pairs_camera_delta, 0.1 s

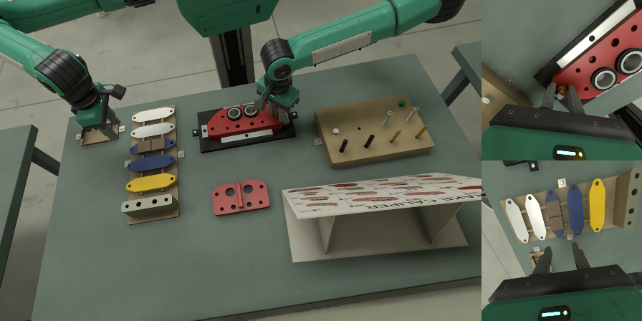R -345 -87 751, 11 45 89, 14 88 -46, 41. L 109 -139 823, 11 45 88, -73 -56 38, 24. Base. Camera 1541, -11 -45 -89

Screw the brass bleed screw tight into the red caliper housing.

R: position x=+0 y=+0 z=+1 | L: position x=+0 y=+0 z=+1 rotation rx=-3.0 ry=-12.5 rz=-24.6 | base forward=+0 left=+0 turn_left=+0.0
